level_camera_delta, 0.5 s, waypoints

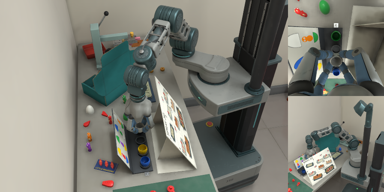R -58 920 831, -1 100 -1, 81 0 -59, 33, tips 0 -26 157, 27 0 157, 0 26 157, -25 0 157. Base. Camera 1026, -3 67 74, 100 4 0

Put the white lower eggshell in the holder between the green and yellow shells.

R499567501501500500485t500507497i489499496m500488495r511499495
